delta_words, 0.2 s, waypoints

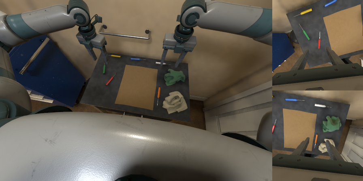R 187 454 372, 0 100 -1, 98 -1 -17, 71. L -215 483 424, 0 100 0, 94 0 -34, 74. Base. Camera 1470, 0 91 41, 100 0 0

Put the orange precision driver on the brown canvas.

R left 2 down 63 near 16 cw 1 tipleft 1 close 10 L left 3 down 54 near 14 cw 4 close 10 B500500500
